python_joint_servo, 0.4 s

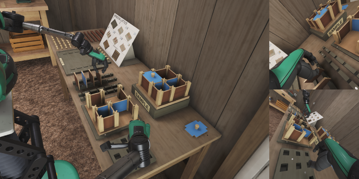R joints 30 75 -54 99 134 -35 -81, 442 -254 112, 18 30 -94, 46 82 35, 19, tips 15 23 125, 15 71 125, 6 43 74, -10 41 66, -21 39 59. L joints 43 65 -60 106 49 -48 32, 495 260 112, 0 -1 -100, -97 24 0, 18, tips 15 -30 124, 23 -63 126, 6 -63 125, -10 -40 66, -21 -39 60. Torso joints 362. Base. Camera 190 -638 703, 42 67 -61, 87 -48 6
right.servo_j([0.529, 1.301, -0.943, 1.729, 2.343, -0.604, -1.406])
right.gripper.move(0.019)
right.move_thumb(0.015, 0.023, 0.125)
right.move_index(0.015, 0.071, 0.125)
right.move_middle(0.006, 0.043, 0.074)
right.move_ring(-0.010, 0.041, 0.066)
right.move_little(-0.021, 0.039, 0.059)
left.servo_j([0.755, 1.141, -1.043, 1.857, 0.863, -0.837, 0.563])
left.gripper.move(0.018)
left.move_thumb(0.015, -0.030, 0.124)
left.move_index(0.023, -0.063, 0.126)
left.move_middle(0.006, -0.063, 0.125)
left.move_ring(-0.010, -0.040, 0.066)
left.move_little(-0.021, -0.039, 0.060)
torso.move(0.362)
base.move(0.000, 0.000, 0.000)

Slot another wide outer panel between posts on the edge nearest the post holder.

right.move_middle(0.006, 0.044, 0.075)
right.move_little(-0.022, 0.040, 0.059)
left.servo_j([0.705, 1.191, -1.009, 1.852, 0.763, -0.864, 0.772])
left.move_little(-0.022, -0.040, 0.059)
